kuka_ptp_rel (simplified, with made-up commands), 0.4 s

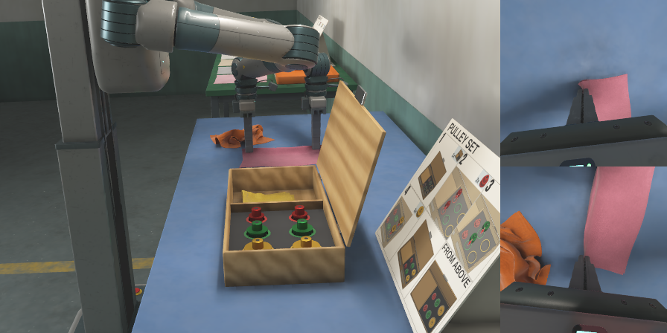R joints 80 -4 -111 112 -108 76 -60, 358 117 826, 1 -1 -100, 0 -100 1, 3. L joints 72 29 -93 100 73 -82 72, 573 117 826, -1 0 -100, 0 -100 0, 2. Torso joints 753. Base. Camera 350 -1628 1379, 0 94 -33, 100 -2 -4

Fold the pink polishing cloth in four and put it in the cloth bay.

R: PTP_REL {A1 -0.44, A2 -0.93, A3 -0.04, A4 -1.31, A5 0.02, A6 -0.07, A7 -0.29}
R: GRIP(5.8)
L: PTP_REL {A1 -0.33, A2 0.87, A3 0.01, A4 0.01, A5 -0.24, A6 0.34, A7 -0.78}
L: GRIP(0.0)
